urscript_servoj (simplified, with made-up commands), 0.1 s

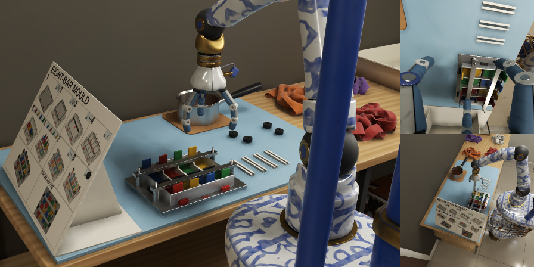R joints 24 18 28 108 -8 59 -150, 466 -1 137, -4 2 -100, -92 39 4, 122, tips 0 -75 147, 57 33 147, -57 33 147. Torso joints 446. Base. Camera -595 789 701, 74 -53 -41, -57 -82 4
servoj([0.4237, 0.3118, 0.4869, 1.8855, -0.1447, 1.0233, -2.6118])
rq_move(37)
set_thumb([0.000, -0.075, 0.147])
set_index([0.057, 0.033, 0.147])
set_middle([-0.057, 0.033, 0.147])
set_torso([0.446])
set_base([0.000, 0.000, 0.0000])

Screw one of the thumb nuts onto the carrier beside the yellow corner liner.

servoj([0.4442, 0.3295, 0.4485, 1.8587, -0.1476, 1.0243, -2.5574])
rq_move(74)
set_thumb([0.000, -0.064, 0.147])
set_index([0.046, 0.027, 0.147])
set_middle([-0.046, 0.027, 0.147])
